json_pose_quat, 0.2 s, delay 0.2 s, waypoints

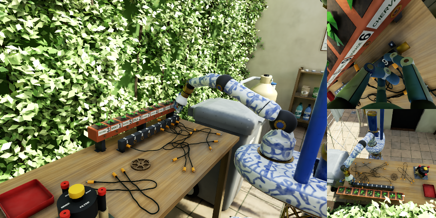R 757 -145 96, 40 15 -91, -88 -23 -42, 23, tips 0 29 102, 13 8 146, -13 7 146. Base. Camera -19 1038 602, 56 -76 -32, -79 -61 4
{"arm": {"position": [0.757, -0.145, 0.096], "rotation": [0.186, -0.777, 0.591, -0.113], "gripper": 0.023, "thumb": [0.000, 0.029, 0.102], "index": [0.013, 0.008, 0.146], "middle": [-0.013, 0.007, 0.146]}, "base": [0.000, 0.000, 0.000]}

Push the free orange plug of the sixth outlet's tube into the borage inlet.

{"arm": {"position": [0.751, -0.142, 0.110], "rotation": [0.214, -0.728, 0.626, -0.180], "gripper": 0.024, "thumb": [0.000, 0.028, 0.101], "middle": [-0.014, 0.007, 0.146]}}
